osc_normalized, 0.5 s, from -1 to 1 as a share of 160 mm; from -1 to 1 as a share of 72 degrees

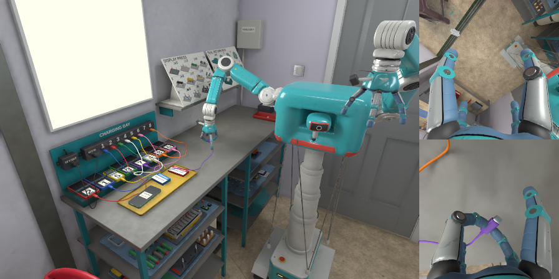R 199 -574 71, -10 -10 -99, -70 72 0, 11, tips 0 -12 111, 76 0 121, 0 12 111, -77 0 121. L 538 218 488, 0 -1 -100, 0 -100 1, 126, tips 0 73 123, 73 0 123, 0 -73 123, -73 0 123. Base. Camera 1369 214 741, -75 -50 -42, -55 83 -2

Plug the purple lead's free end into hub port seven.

[0.003, -0.070, 0.235, -0.092, 0.044, 0.500, 1.00, 0.000, 0.000, 0.000, 0.000, 0.000, 0.000, 0.000, 0.000, 0.000, 0.000, 0.000, 0.000, 0.000, 0.000, 0.000, 0.000, 0.000, 0.000, -1.00, 0.000, 0.000, 0.000, 0.000, 0.000, 0.000, 0.000, 0.000, 0.000, 0.000, 0.000, 0.000, 0.000, 0.000, 0.000]
